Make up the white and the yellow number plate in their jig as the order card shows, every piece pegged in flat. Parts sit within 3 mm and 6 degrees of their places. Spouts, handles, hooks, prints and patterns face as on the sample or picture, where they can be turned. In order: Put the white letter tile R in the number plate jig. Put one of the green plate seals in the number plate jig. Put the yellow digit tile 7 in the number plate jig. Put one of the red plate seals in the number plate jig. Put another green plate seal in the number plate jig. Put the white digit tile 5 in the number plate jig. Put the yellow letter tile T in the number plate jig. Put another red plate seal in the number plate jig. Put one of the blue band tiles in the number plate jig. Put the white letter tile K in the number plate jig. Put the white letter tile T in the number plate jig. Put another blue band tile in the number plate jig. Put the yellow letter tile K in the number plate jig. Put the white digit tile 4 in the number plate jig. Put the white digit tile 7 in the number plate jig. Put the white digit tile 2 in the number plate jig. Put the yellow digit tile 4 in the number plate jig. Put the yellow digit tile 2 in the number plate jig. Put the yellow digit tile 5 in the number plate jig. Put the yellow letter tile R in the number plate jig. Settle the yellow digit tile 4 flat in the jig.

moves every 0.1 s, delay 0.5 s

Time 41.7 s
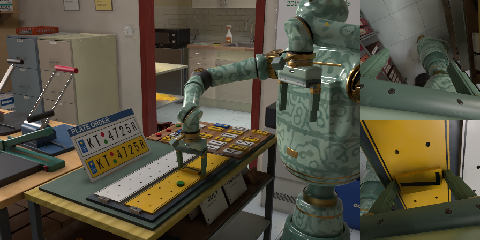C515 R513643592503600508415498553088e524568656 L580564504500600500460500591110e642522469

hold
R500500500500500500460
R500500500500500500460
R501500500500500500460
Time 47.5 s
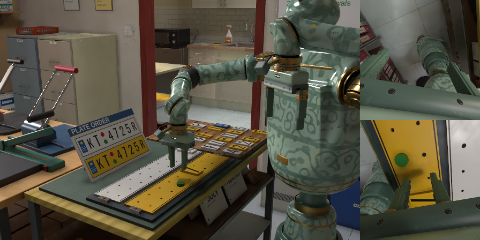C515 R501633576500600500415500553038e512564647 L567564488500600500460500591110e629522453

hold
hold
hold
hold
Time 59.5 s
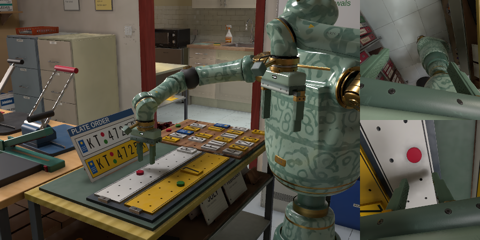C515 R473636600499600500416500554044e512566656 L565564485500600500460500591110e627522450

R522500560
R520500560
R518501561
R516501562
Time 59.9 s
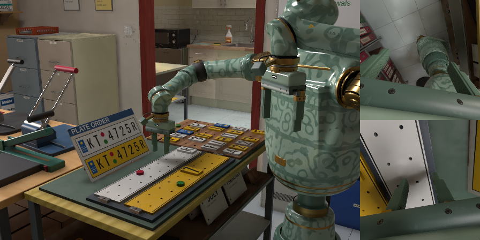C515 R485635625499600500416500554044e524563679 L565564485500600500460500591110e627522450

R514500562500500500500
R512500562
R510500562e531491512
R508500563
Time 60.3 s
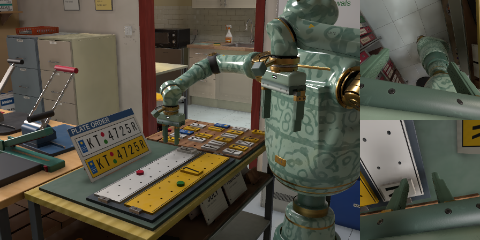C515 R494635651500600500416500554044e541558697 L565564485500600500460500591110e627522450

R506500563
R504500564
R501500564
R499501564501500501500
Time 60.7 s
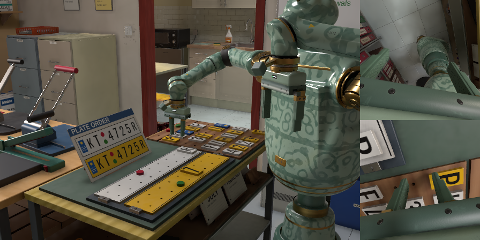C515 R500635679500600500416500554044e558551706 L565564485500600500460500591110e627522450

R498502563
R496505559
R495509552
R496511538
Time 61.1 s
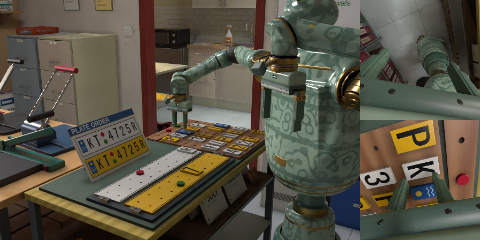C515 R502635706501600500416501554044e567548708 L565564485500600500460500591110e627522450

R497510524
R498508511
R499506503
hold
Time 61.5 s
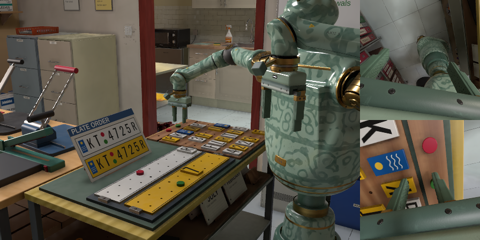C515 R502636733500600500416500554044e563550707 L565564485500600500460500591110e627522450

hold
R500500500
hold
hold
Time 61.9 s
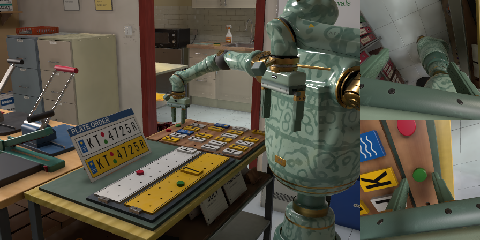C515 R501640742500600500416500554044e554555704 L565564485500600500460500591110e627522450

R500503500
R501505500
R501507500
R501508500
R500506500
R500504500500500500460
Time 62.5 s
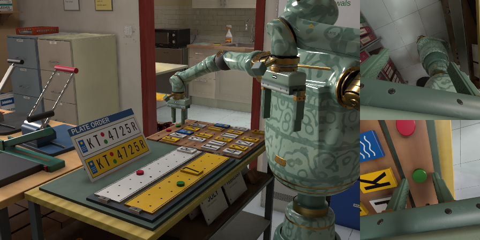C515 R501641742500600500416500554044e553555704 L565564485500600500460500591110e627522450

R500502500500500500460
R500500500500500500460
R500500500500500500490
R500499500500500501490
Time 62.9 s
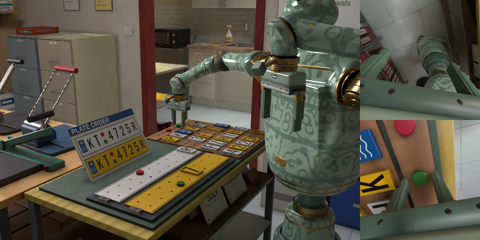C515 R501644743500600500416500554044e552556703 L565564485500600500460500591110e627522450

R501496500500500500490
R501493500500500500500
R500489499
R500485497
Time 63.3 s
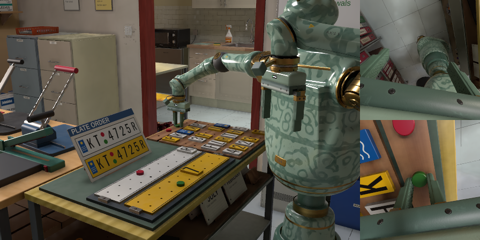C515 R501645743500600500416500554026e551557703 L565564485500600500460500591110e627522450

R502484489
R503484478e523491510
R503487463e526492510
R503491449499500499500
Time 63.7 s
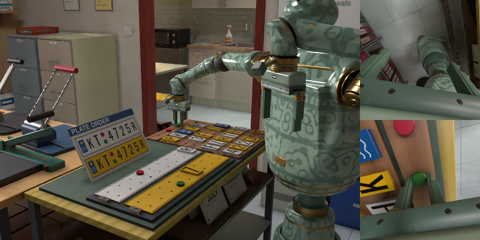C515 R501644743500600500416500554026e552556703 L565564485500600500460500591110e627522450

R503495440
R503499436
R501500435
R500500434
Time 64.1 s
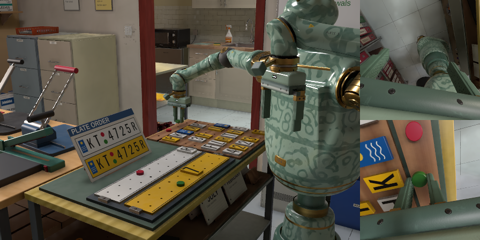C515 R501637738500600501416499554026e559552706 L565564485500600500460500592110e626522450

R499500434
R497500434
R495500435
R494500435
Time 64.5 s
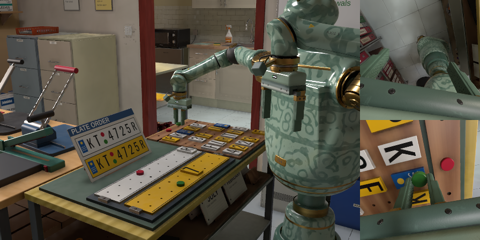C515 R502635713500600501416499554026e567549709 L565564485500600500460500591110e627522450

R493500436
R492499436500500499500
R490499436
R488499436e458513472
